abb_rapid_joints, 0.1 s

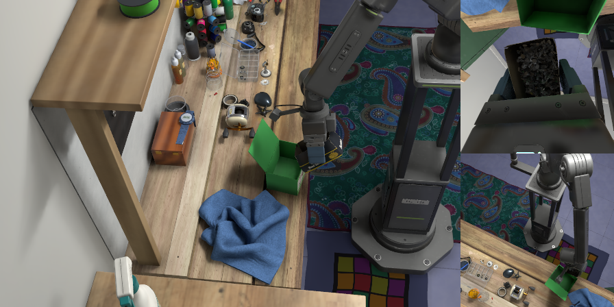R joints -39 38 103 34 37 13, 331 295 144, -13 34 -93, -4 -94 -33, 71. Camera 330 1163 1254, 15 -60 -79, -99 -14 -9
MoveAbsJ [-38.8,38.3,102.7,34.3,37.3,12.7], vmax, fine, tool0;
g_MoveTo 71.5;

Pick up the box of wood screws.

MoveAbsJ [-37.3,39.6,100.7,38.0,40.1,13.4], vmax, fine, tool0;
g_MoveTo 66.4;
